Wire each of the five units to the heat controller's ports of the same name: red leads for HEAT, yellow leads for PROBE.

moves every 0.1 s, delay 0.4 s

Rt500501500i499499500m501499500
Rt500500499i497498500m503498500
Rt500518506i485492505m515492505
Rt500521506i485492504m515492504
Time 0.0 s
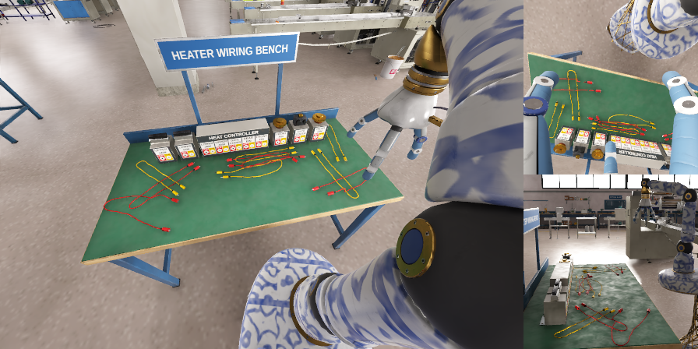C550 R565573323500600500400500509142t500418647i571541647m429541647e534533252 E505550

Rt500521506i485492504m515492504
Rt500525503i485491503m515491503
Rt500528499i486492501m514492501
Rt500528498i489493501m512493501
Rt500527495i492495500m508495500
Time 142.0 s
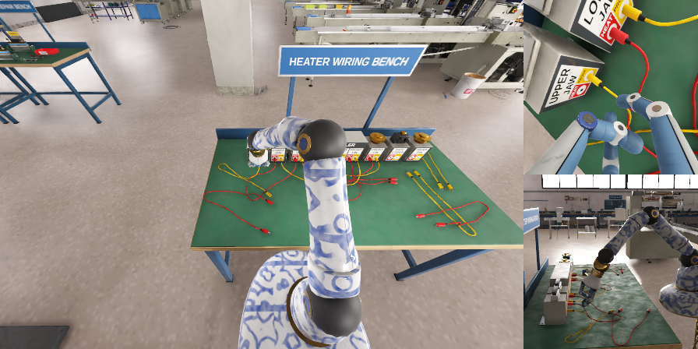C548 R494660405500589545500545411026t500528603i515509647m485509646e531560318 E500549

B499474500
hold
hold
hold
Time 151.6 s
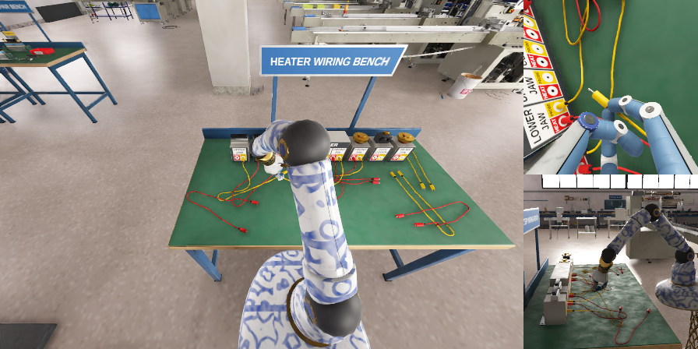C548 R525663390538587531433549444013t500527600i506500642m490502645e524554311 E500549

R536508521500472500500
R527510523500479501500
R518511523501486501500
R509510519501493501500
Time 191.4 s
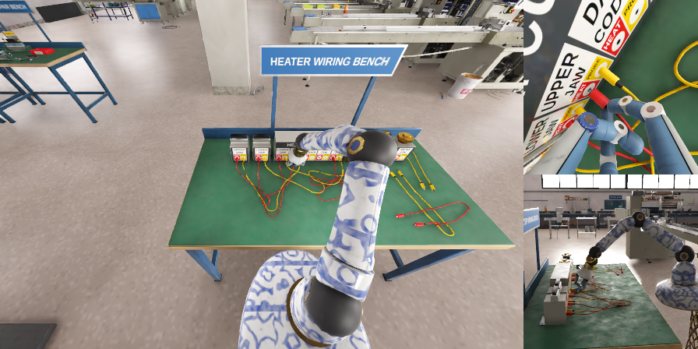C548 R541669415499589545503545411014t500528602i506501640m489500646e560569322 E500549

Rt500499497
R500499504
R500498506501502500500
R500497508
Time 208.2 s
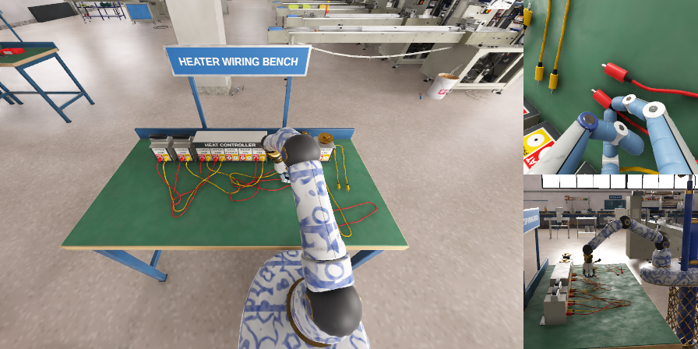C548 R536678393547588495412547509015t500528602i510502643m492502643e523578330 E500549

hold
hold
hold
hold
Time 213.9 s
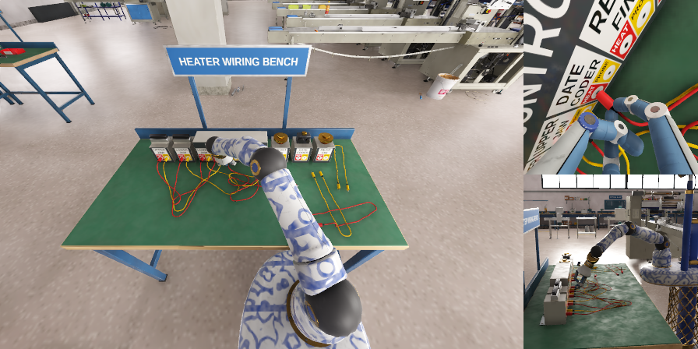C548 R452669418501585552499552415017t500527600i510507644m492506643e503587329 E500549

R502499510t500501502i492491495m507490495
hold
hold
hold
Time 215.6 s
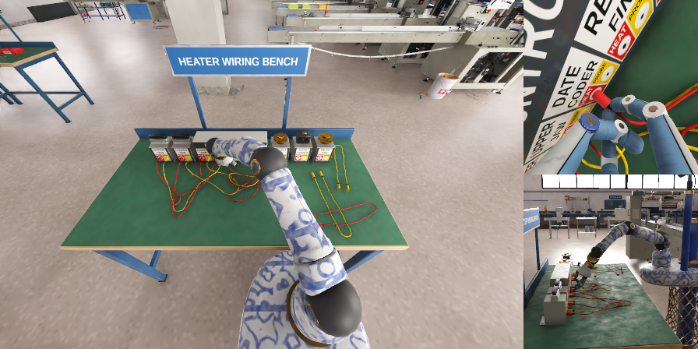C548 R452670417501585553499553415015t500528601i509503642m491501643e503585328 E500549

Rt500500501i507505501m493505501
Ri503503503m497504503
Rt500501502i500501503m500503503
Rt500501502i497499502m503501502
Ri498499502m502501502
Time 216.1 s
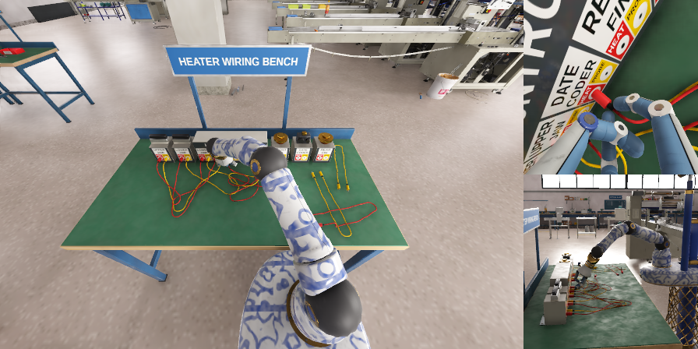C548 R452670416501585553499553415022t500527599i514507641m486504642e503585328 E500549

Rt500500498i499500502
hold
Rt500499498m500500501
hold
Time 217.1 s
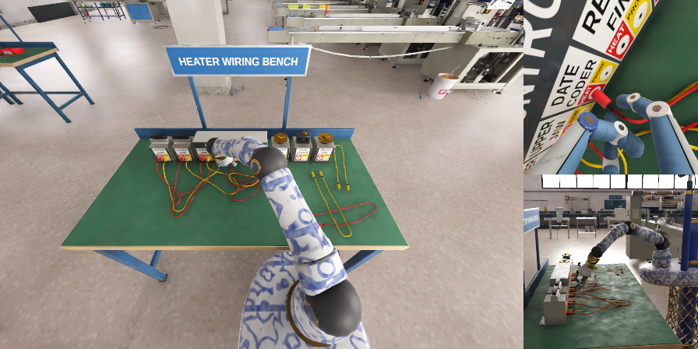C548 R452669416501585553499553415025t500527599i515509646m485509647e503584328 E500549

R546489474499524501500t500500501
R550493476498530501500
R551496478498534500500
R550498480498536500500
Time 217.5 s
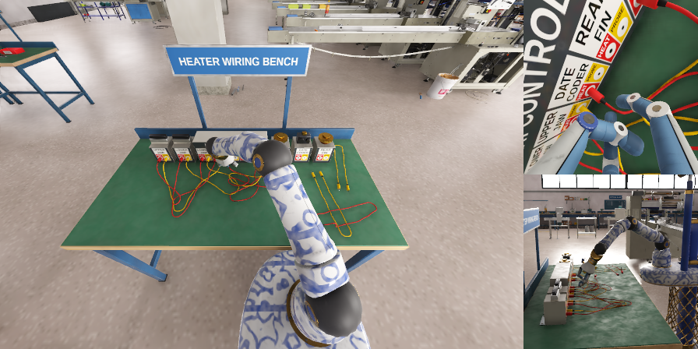C548 R459663409505585552491552415026t500528602i515509646m485509647e507572322 E500549

R549499481498537500500
R550499482498537501500
R550501483498537501500
R551502483499536501500
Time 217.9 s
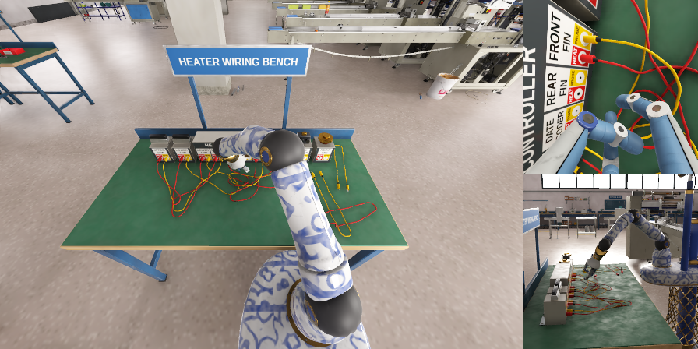C548 R479661399525586544456551426025t500528602i515509646m485509647e510565317 E500549

R551503483499533500500
R550504483499528500500
R546507485499523501500
R538510489499516501500
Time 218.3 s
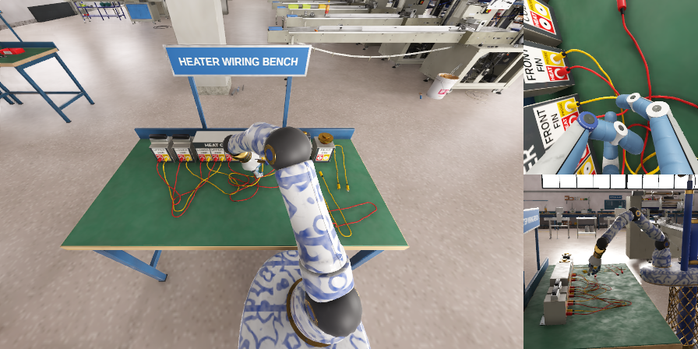C548 R500661391541588525424548456025t500528602i515509646m485509647e513563318 E500549

R530512493499510500500
R520512497500505500500
R512511499
R505506500
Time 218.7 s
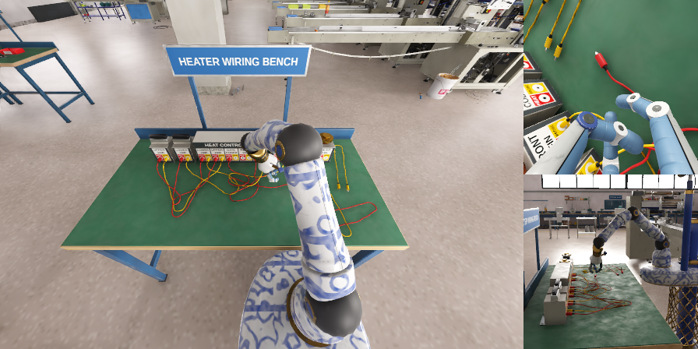C548 R520663384546589507412547487025t500528602i515509646m485509647e520562318 E500549

hold
hold
hold
hold
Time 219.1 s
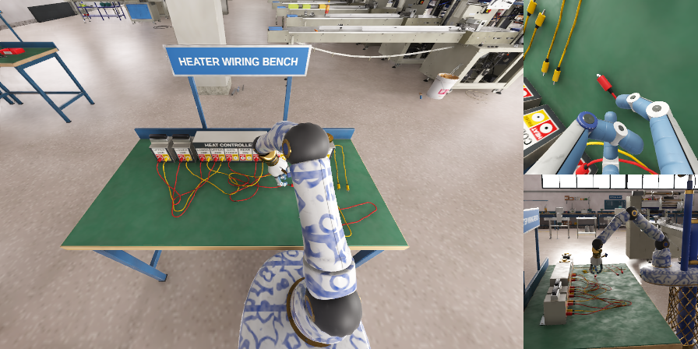C548 R528668383546589504412546493025t500528602i515509646m485509647e521563320 E500549

R504502501
R508505502
R512511502499500499500
R513515502
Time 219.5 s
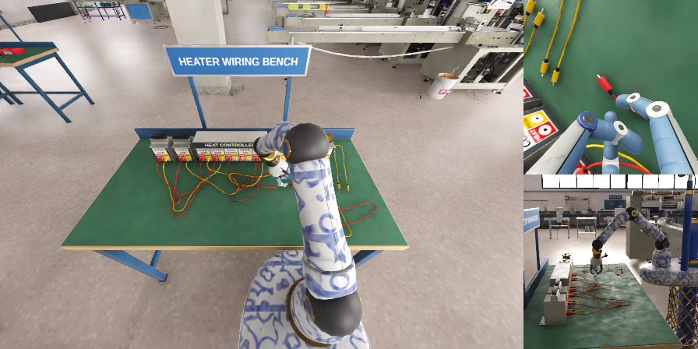C548 R528668383546589504412546493025t500528602i515509646m485509647e521563320 E500549

R510517502500499499500
R506516501
R502512500
R501508500
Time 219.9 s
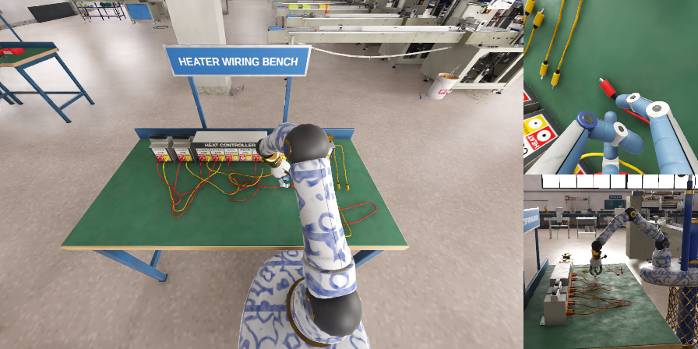C548 R532672383547588503412547492025t500528602i515509646m485509647e523565322 E500549

Ri501502501m499502501
R501504500i502504502m498505502
Ri503507503m497508503
Ri502509503m496511504
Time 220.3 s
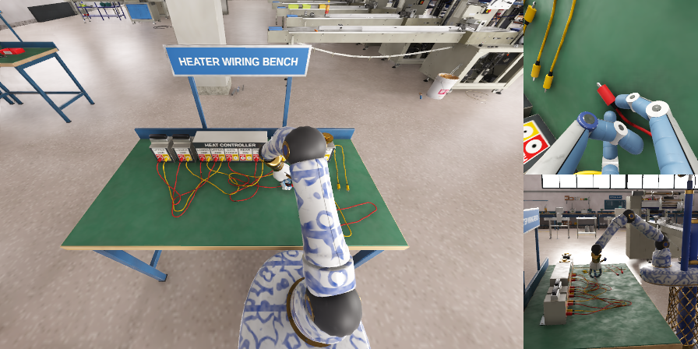C548 R533677384547588504412548492023t500528602i514506645m486506645e522567324 E500549

Ri491501500m509501500
Ri486495493m514495493
Ri487495493
Ri494499496m507499495
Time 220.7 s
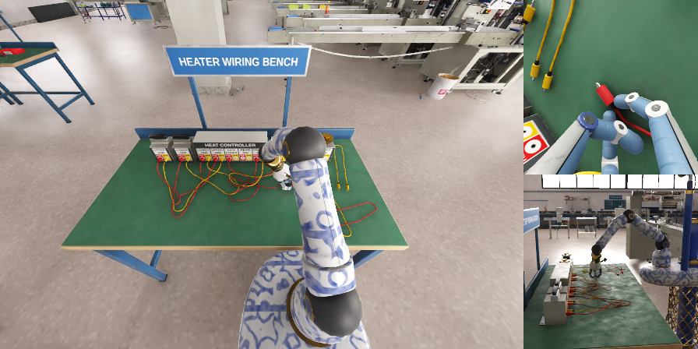C548 R533677384547588504412548492023t500528602i514507645m486506645e522568324 E500549

Ri494502497m505502497
Ri494502498m505503498
Rt500500498i493501498m506501498
hold
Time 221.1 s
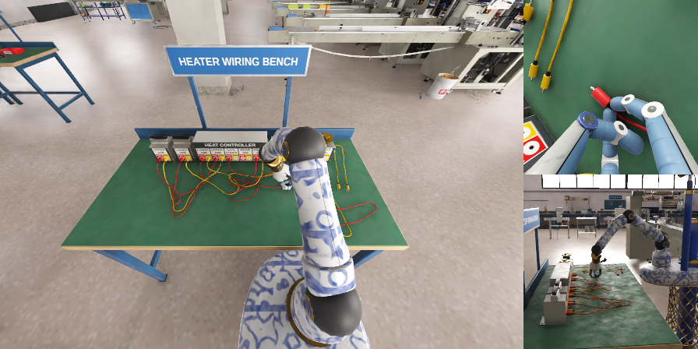C548 R533678384547588504412548492015t500528602i509503643m492503643e522568324 E500549

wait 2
R503496500
R508492499
R516485499
R523480499500499500500
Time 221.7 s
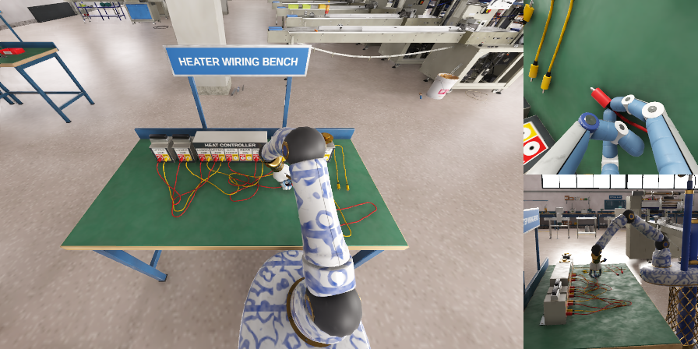C548 R534678384547588504412548492015t500528600i509503643m491504643e522568324 E500549

R532478499500490500500
R539480498499479500500
R541484498499470500500
R538487499500466500500
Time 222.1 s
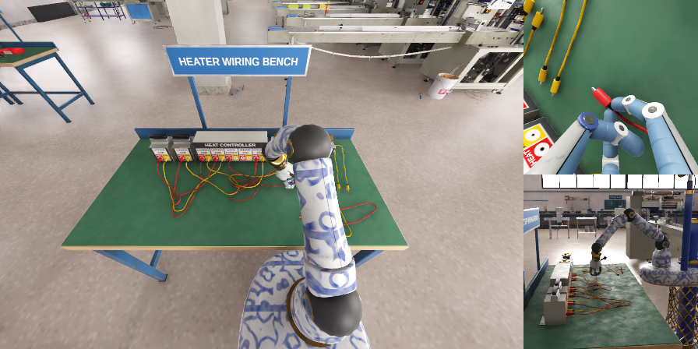C548 R539672383547588505412548491016t500528600i509505644m491505644e526564321 E500549

R532489505500463500500
R524490511500461500500
R507494518500461499500
R489498522500461499500
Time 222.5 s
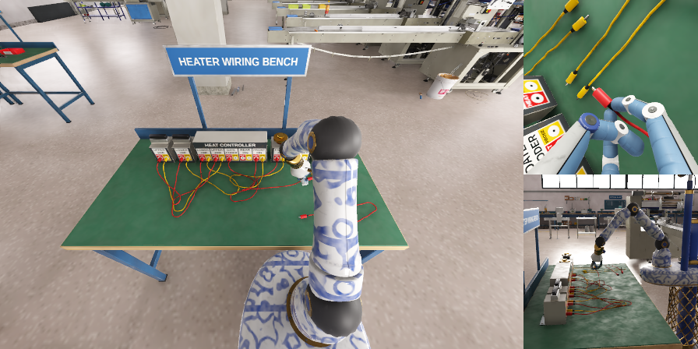C548 R555666384542588522422548459016t500528600i509505644m491505644e535554312 E500549

R478502526500461500500
R476505527500463501500
R480509527500468501500
R484511527500473501500
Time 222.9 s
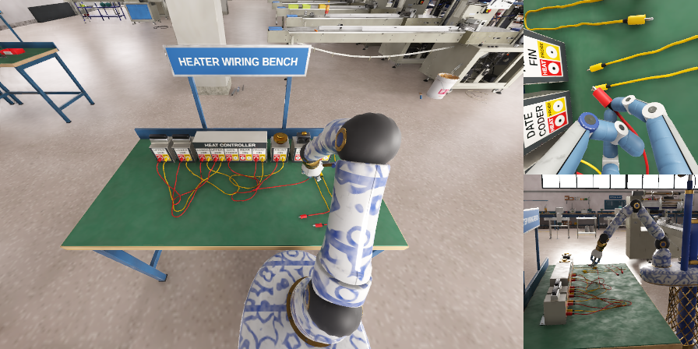C548 R558663391525588541456548424016t500528600i509505644m491505644e545551307 E500549

R490513525500481501500
R495512522501489501500
R498510516501495501500
R499507510500498500500
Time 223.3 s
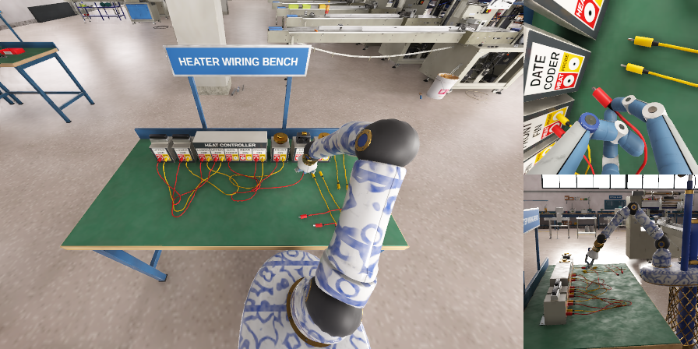C548 R550665402504588548495548413016t500528600i509505644m491505644e559557311 E500549

R500504504
hold
R500501500
hold
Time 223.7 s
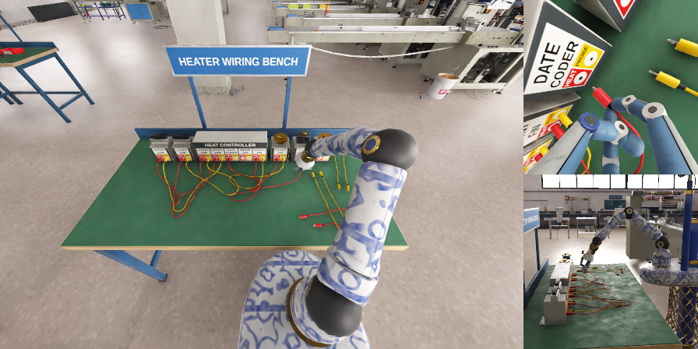C548 R548669409498587549504549413016t500528600i509505644m491505644e564565316 E500549

R500500501
R500498502
R499498504501500500500
R499497506
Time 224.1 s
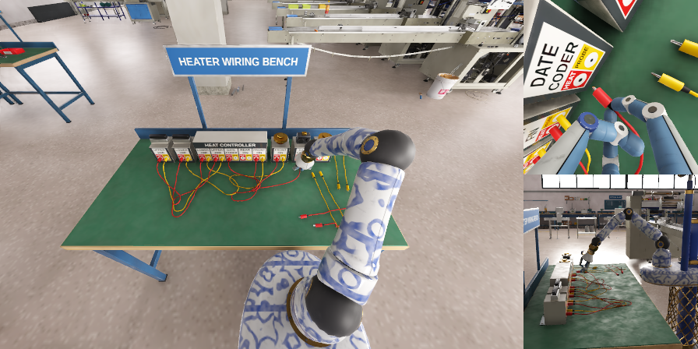C548 R548670409498587549504549413016t500528600i509505644m491505644e564565316 E500549

R499497508502500500500
R499498507
R499499505
hold
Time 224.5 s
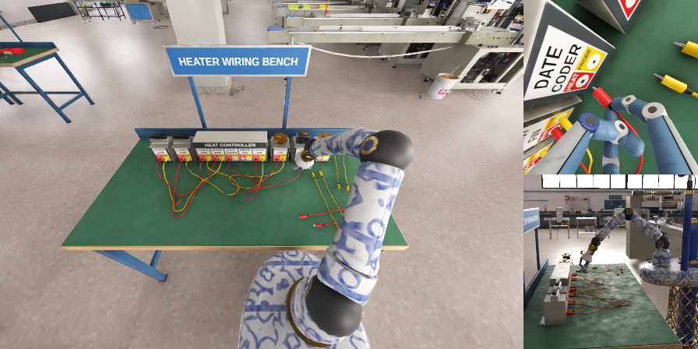C548 R548669411498587549504549413016t500528600i509505644m491505644e564566317 E500549

hold
hold
hold
R500499502500499500500
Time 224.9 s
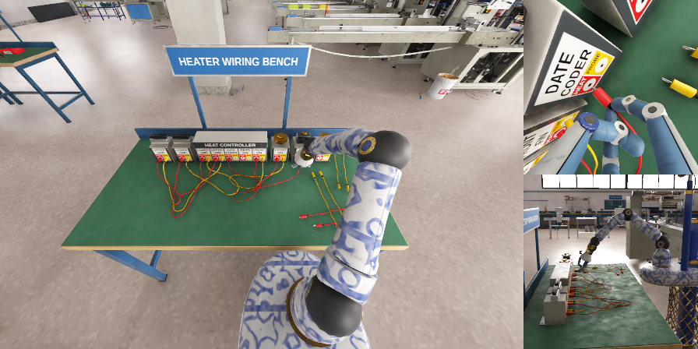C548 R548669413498586550504550414016t500528600i509505644m491505644e564567318 E500549

R500499504
R500500505
R500500505
R500500504
R500500503
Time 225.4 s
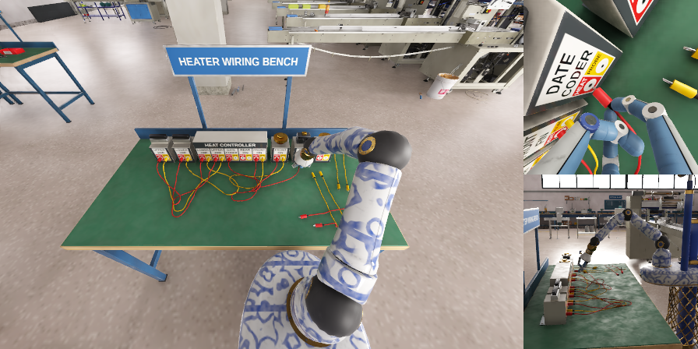C548 R548668414498586550505551414016t500528600i509505644m491505644e565567318 E500549

hold
hold
hold
hold
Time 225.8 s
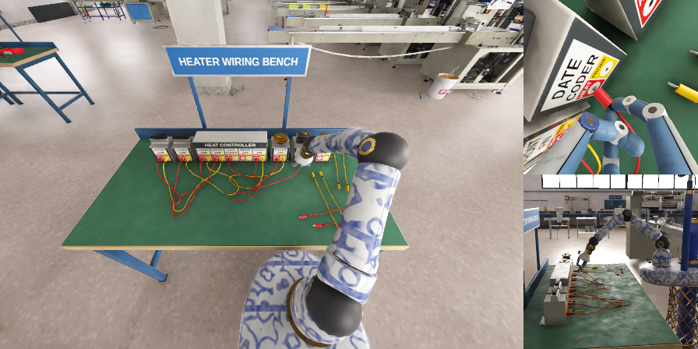C548 R548669416498586550505550414017t500528600i508506644m491506644e565568319 E500549

R501499503500501500500
R502498506500503500500
R502497508500504500500
R502497510500504500500
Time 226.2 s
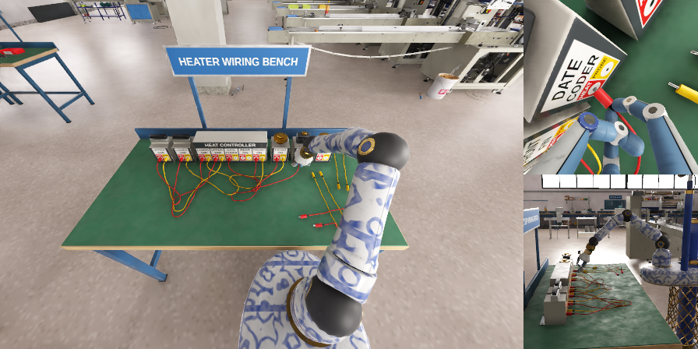C548 R548669416498586550505550414017t500528600i508506644m491506644e565568319 E500549

R501497510
R501497511501501500500
R501498510501501500500
R501497510i493494496
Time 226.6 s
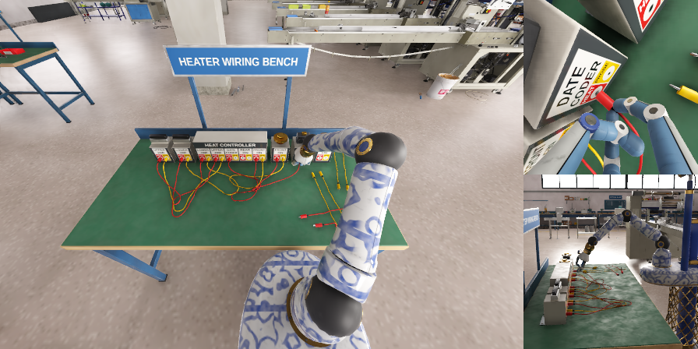C548 R549668418500587550501550413019t500528600i508509644m491509644e564569320 E500549

R501498509t500500501m507491496
R501498509t500500502i494490496
Ri493491496m507490496
Rt500499498
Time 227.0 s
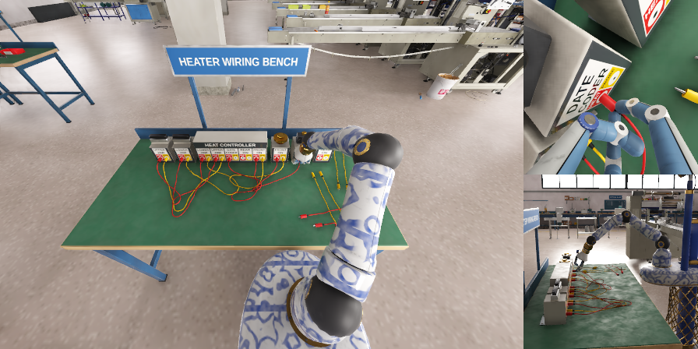C548 R549667420501587549499549413024t500528600i508513645m490513645e564571322 E500549

hold
hold
R500501503
R500503499
R501504496
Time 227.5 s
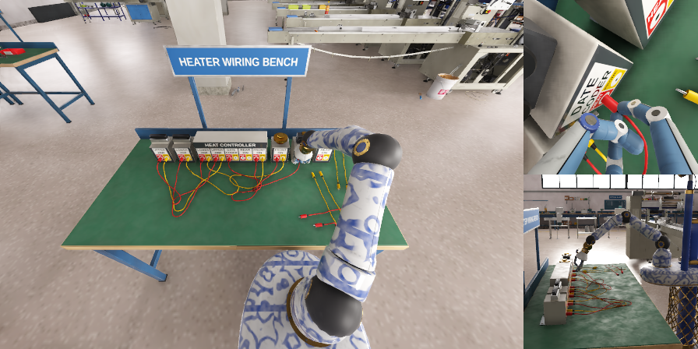C548 R549666421501587549499549413026t500528601i507515645m490515646e564571322 E500549

R501504494
R501503494t500501502i493495496
R500503494i492499496m508498496
Ri491502497m509501497
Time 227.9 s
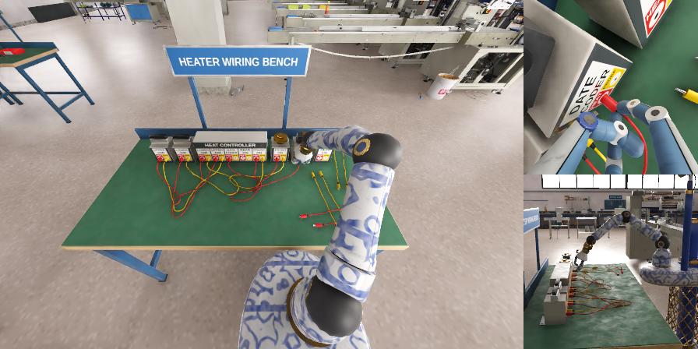C548 R549667419501587550499550413021t500527599i507511645m490511645e563570321 E500549

Rt500500499i492502497m509501497
Rt500499497i493501497m509501496
Rt500499498i492501497
Ri506504500m494503499
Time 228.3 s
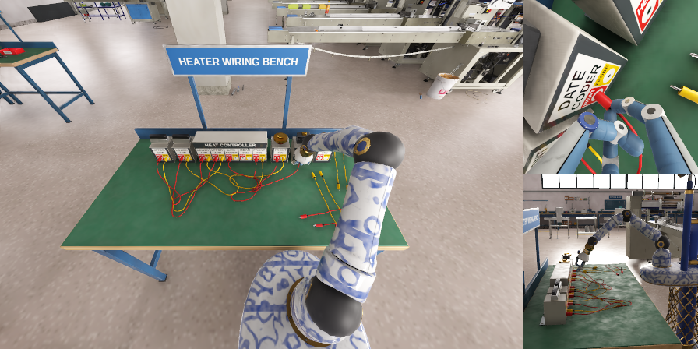C548 R549668417501586550499550414015t500528601i505505643m490505644e563568320 E500549

hold
Rt500500501i506504500m494503499
Ri507504501m492504501
R500499500t500501502i506502502m497502502
Rt500501502i504500503m500500503
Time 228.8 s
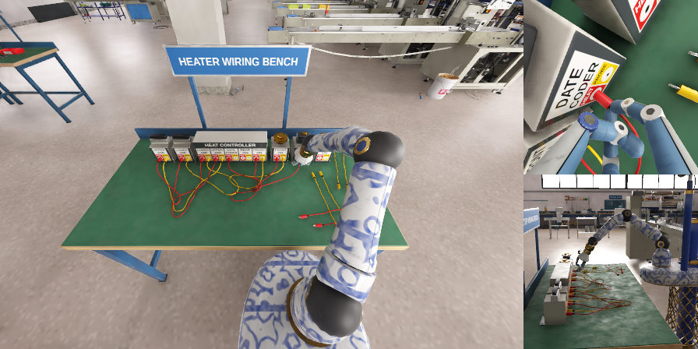C548 R549668417501586550499550414015t500527599i506506643m490506643e563568320 E500549

Rm503499502
Rt500500499m502499502
Rt500499498i500499501
Rt500499498
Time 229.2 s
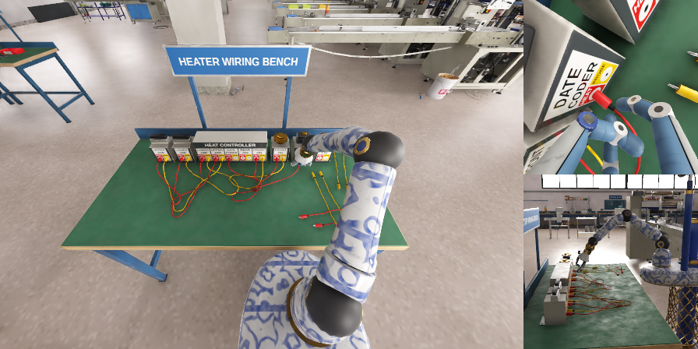C548 R549668417501586550499550414027t500528601i514510644m483509644e563568320 E500549

Ri500499500
hold
hold
R500498493t500501501
R500496487500501500500t500501502
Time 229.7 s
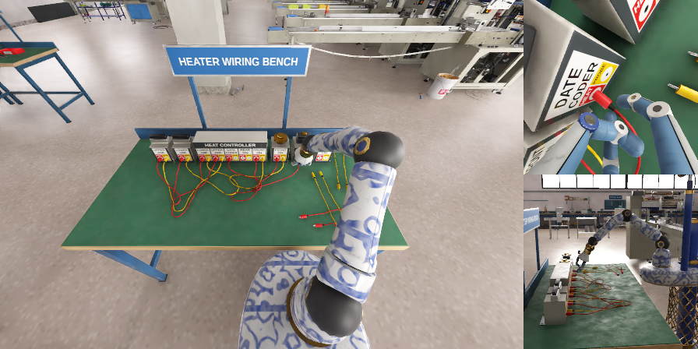C548 R549668417501586550499550414025t500527599i515509647m485508647e563568320 E500549

R500494482500509500500t500501502
R499494480500518500500t500500502
R498493480500529500500
R498493482500537500500t500500501
R498493485500542499500
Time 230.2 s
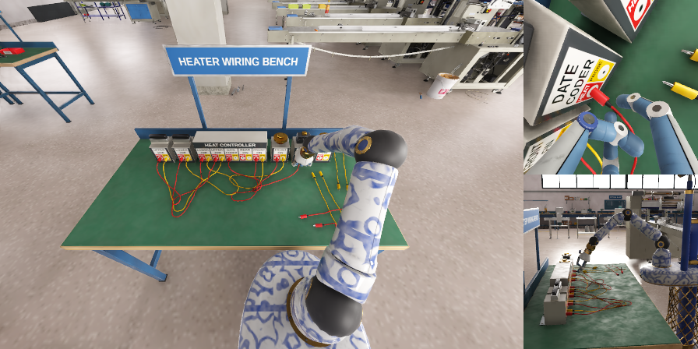C548 R549667413502586550498550414026t500528601i515509646m485508647e560564317 E500549

R499494487500544499500
R500495488500544499500
R500496489500544499500
R499497490500544500500
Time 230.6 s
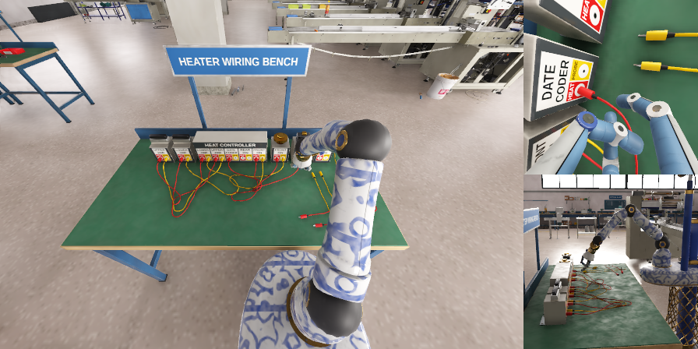C548 R549665405522587545461550422026t500528602i515509646m485508647e542558316 E500549

R500497490500544500500
R501497490500544500500
R502497491500544500500
R503498492500543500500
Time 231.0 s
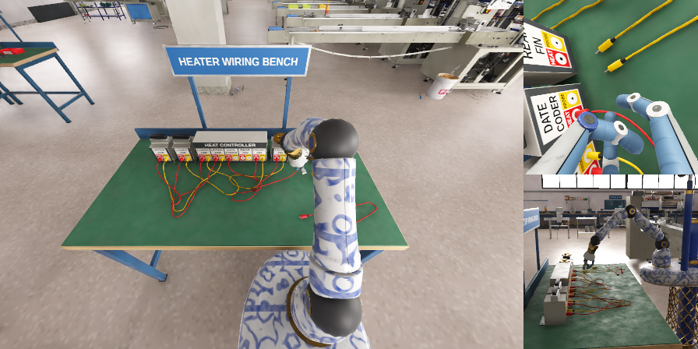C548 R550663400544587523423550459026t500528602i515509646m485508647e532562321 E500549

R504498492500543500500
R505498492500543500500
R506498493500543500500
R507498493500543500500
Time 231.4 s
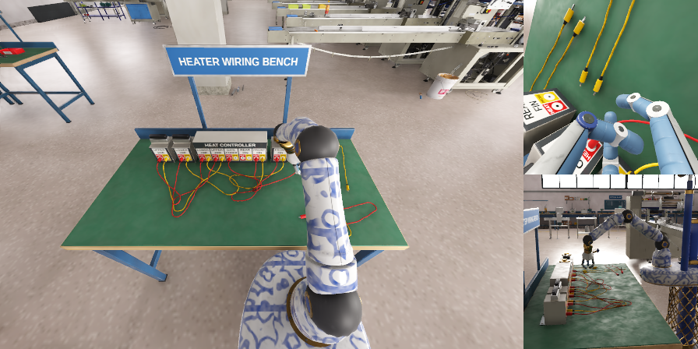C548 R550662395548587493414549513026t500528602i515509646m485508647e530572328 E500549

R508498493500543500500
R509499493500543500500
R509499494500543500500
R510499494501543500500
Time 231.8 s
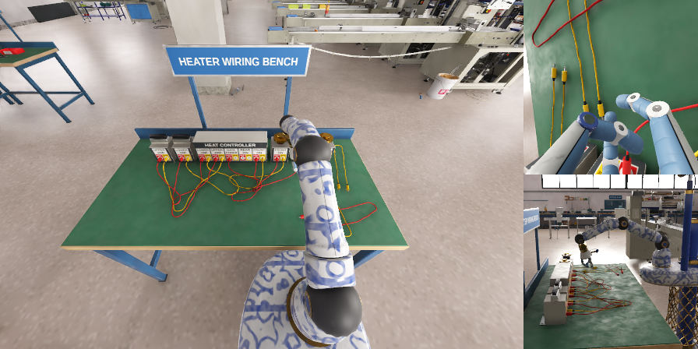C548 R552661391535587466437549561026t500529602i515509646m485508647e533585335 E500549

R511499494501543500500
R512499494501543500500
R512500496500543500500
R512500497500544500500
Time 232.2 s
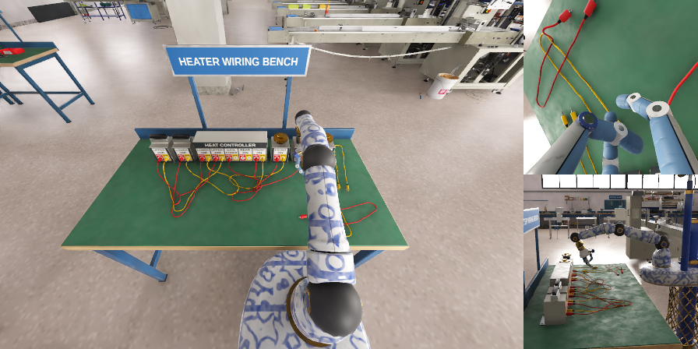C548 R555661388509587452484549586026t500528602i515509646m485508647e543594338 E500549

R512500497501544500500
R512500497501543500500
R512499497501543499500
R513500498501543499500
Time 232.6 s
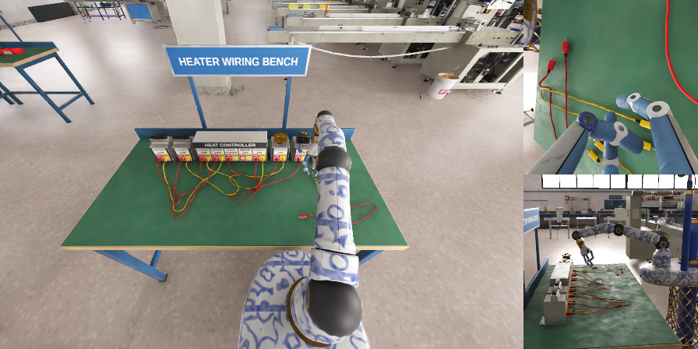C548 R559660386479587456537549579026t500529602i515509646m485508647e554591335 E500549

R513500499501543499500
R512500499501543500500
R511500499501543500500
R511500499501543499500
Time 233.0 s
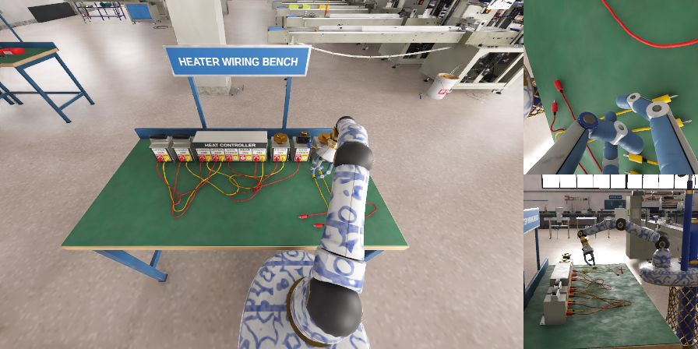C548 R563660386458588476577548542026t500528602i515509646m485508647e561579327 E500549

R512501500501543499500
R512501501500543499500
R512501501500543499500
R512502502500543499500
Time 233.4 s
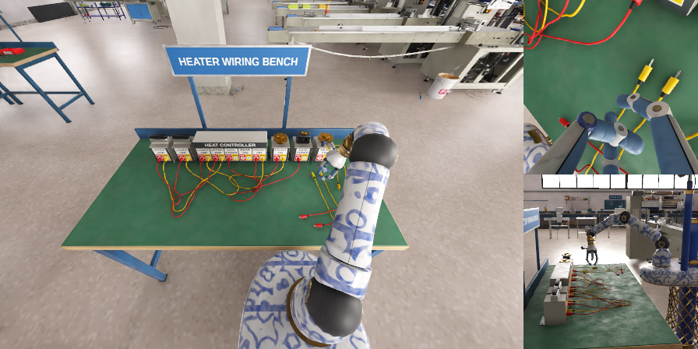C548 R567661387452588505587548489026t500529602i515509646m485508647e562567319 E500549

R512504503501541499500
R511506505501537499500
R510507506500533499500
R507509508500526500500
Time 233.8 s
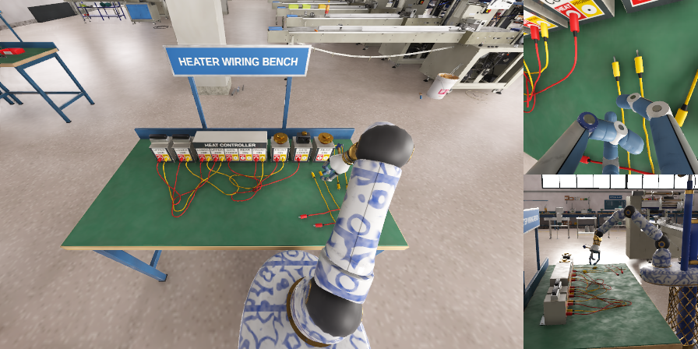C548 R573661388465588532564547440026t500528602i515509646m485508647e557558312 E500549

R503510508500520500500
R500511508500511499500
R499509507
R500506504
